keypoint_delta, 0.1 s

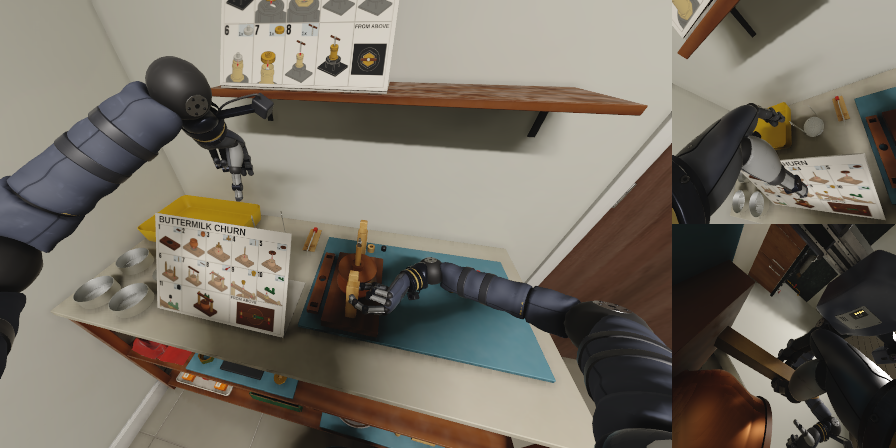R 49 500 334, -98 -1 20, -20 1 -98, 17, tips 15 30 124, 24 62 126, 7 62 126, -10 42 56, -22 42 51. L -210 244 454, 0 100 0, 15 0 -99, 96, tips 15 11 123, 23 -103 125, 6 -105 125, -10 -40 69, -21 -39 62. Base. Camera 649, 0 63 78, 100 0 0

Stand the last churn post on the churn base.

R500501500499499496501499505t500499500i500501500m500501500r500499500l501499501 L500500500497500519503500482t500489501i500514501m500512500r500500498l501499497 B500500500
